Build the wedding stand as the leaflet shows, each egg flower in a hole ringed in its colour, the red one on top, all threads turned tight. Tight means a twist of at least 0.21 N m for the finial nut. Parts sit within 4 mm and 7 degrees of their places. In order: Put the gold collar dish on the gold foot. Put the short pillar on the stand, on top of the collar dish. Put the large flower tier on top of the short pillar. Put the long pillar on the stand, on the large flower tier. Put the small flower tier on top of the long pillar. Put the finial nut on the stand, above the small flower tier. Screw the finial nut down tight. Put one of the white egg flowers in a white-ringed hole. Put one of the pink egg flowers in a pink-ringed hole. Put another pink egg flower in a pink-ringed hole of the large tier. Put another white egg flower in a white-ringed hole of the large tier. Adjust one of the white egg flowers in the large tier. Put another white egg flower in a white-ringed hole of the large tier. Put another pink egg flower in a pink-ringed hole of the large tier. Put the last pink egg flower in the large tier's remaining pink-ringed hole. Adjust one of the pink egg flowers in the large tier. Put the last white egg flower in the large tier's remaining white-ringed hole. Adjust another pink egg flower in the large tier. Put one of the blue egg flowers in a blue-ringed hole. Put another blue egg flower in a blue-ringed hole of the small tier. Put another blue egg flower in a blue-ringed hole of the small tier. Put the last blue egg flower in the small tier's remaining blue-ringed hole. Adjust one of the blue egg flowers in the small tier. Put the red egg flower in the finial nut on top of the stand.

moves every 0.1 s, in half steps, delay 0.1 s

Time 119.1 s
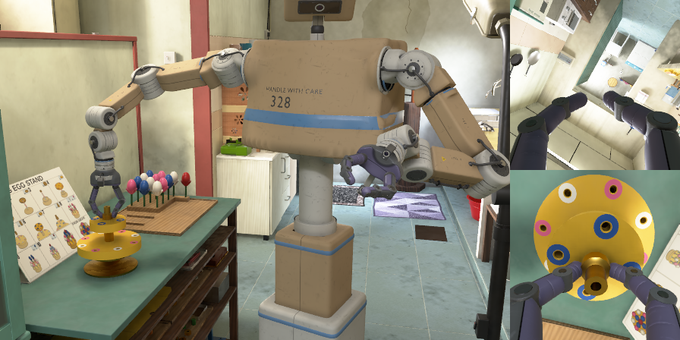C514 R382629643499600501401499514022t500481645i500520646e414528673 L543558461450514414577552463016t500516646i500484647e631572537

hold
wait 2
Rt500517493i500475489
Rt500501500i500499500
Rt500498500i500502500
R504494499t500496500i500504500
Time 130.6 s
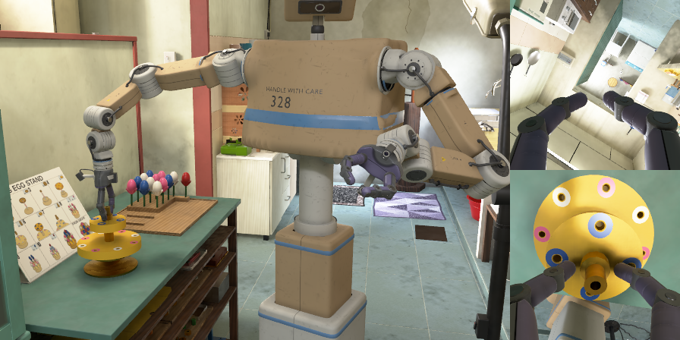C514 R382629643501600502487498599040t500471646i500528646e413526671 L543558461450514414577552463016t500516646i500484647e630573537

R502496501
hold
R504496501499500502500
hold
hold
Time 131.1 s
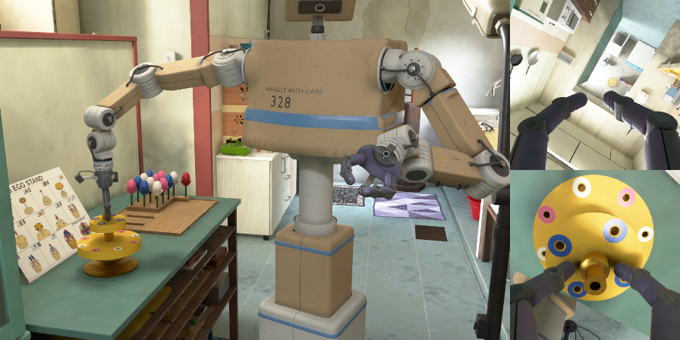C514 R382629643500600502468498595040t500471646i500528646e414526671 L543558461450514414577552463016t500516646i500484647e630573537

R503496499500512500500t500505500i500494500
R503496499500524500500t500511500i500488500
R502496501500528500500t500511500
R502496501500526500500t500502500i500495499
R504496501500516500500t500513494i500478490
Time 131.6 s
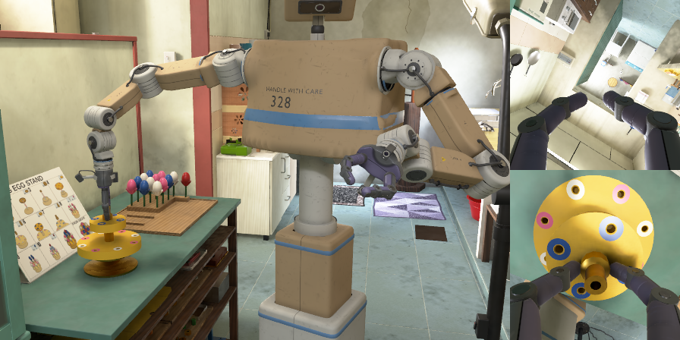C514 R381629643500600502484498599027t500478647i500522647e413526671 L543558461450514414577552463016t500516646i500484647e630573537

R504496501500512500500t500526487i500462478
R502496501500544500500t500532483i500456472e499496496
R502494501500584500500t500530484
R502494501500604500500t500532483i500456473
R502494501499608502500
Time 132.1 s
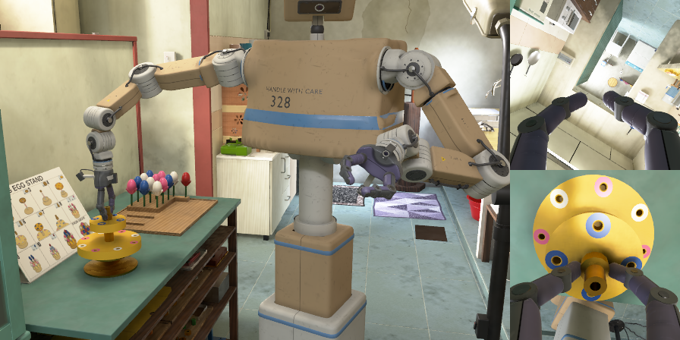C514 R381630643502600501530498595023t500480645i500520646e413526671 L543558461450514414577552463016t500516646i500484647e631572537

R504494501499606502500t500531484
R504494501500606500500
R504494501500606500500
R504494501500606500500
R504494501500606500500
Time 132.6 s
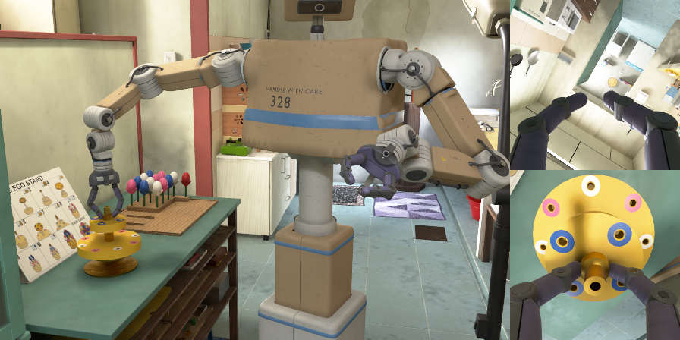C514 R381630643502600500596498527023t500480645i500520646e414527672 L543558461450514414577552463016t500516646i500484647e631572537

R504494501500608500500
R504494501500604500500
R504494501500608500500
R504494501500606500500
R504494501500608500500
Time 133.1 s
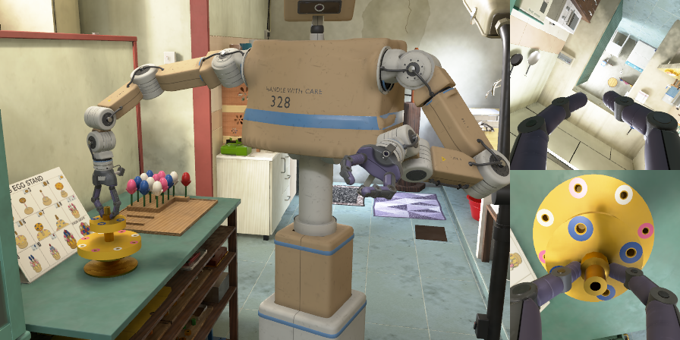C514 R381630643501600498574498433023t500480645i500520646e414527673 L543558461450514414577552463016t500516646i500484647e631572537

R504494501500606500500
R504494501500604500500
R504494501500604500500e497496497
R504494501500606500500
R504494499500606500500
